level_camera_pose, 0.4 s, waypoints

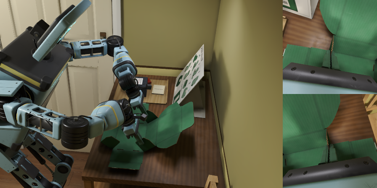R 18 975 1140, 46 89 -5, -11 0 -99, 2. L 41 974 1365, 46 89 -5, -10 -1 -99, 2. Base. Camera 1041, 1 53 85, 100 -2 0
R504744535546589495489500401002 L510744591546589495490499401002 B500500500

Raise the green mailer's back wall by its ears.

R499747535557582493489499401000 L505747592557582494490500400000
